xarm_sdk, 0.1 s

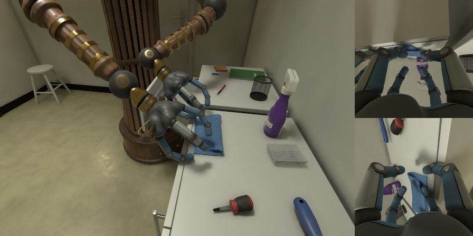R 905 -240 845, 64 50 -59, -76 30 -57, 71, tips 0 -46 179, 45 0 178, 0 45 178, -46 0 179. L 762 -116 850, 73 36 -58, -68 45 -58, 54, tips 0 36 179, 36 0 178, 0 -37 179, -36 0 179. Camera 1188 -504 1223, -67 45 -59, 56 83 -1
right.set_servo_cartesian([904.7, -240.5, 844.8, -135.9, 34.8, -82.4])
right.set_gripper_position(311)
right.move_thumb(0.0, -45.8, 178.8)
right.move_index(45.0, -0.2, 178.4)
right.move_middle(0.0, 45.2, 178.4)
right.move_ring(-45.5, 0.2, 178.9)
left.set_servo_cartesian([762.2, -116.2, 850.5, -135.3, 35.0, -93.8])
left.set_gripper_position(233)
left.move_thumb(0.0, 36.5, 178.7)
left.move_index(36.4, 0.1, 178.5)
left.move_middle(0.0, -36.7, 178.9)
left.move_ring(-35.8, 0.1, 178.8)

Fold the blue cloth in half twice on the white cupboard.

right.set_servo_cartesian([920.9, -255.0, 847.2, -135.8, 34.7, -82.4])
right.set_gripper_position(306)
right.move_thumb(0.0, -45.0, 178.9)
right.move_index(44.7, 0.1, 179.0)
right.move_middle(0.0, 45.6, 178.5)
right.move_ring(-44.4, 0.2, 179.0)
left.set_servo_cartesian([745.4, -101.7, 853.0, -135.3, 35.0, -93.8])
left.set_gripper_position(223)
left.move_thumb(0.0, 35.5, 178.8)
left.move_index(35.6, 0.2, 178.8)
left.move_middle(0.0, -35.0, 179.1)
left.move_ring(-35.4, 0.0, 179.0)
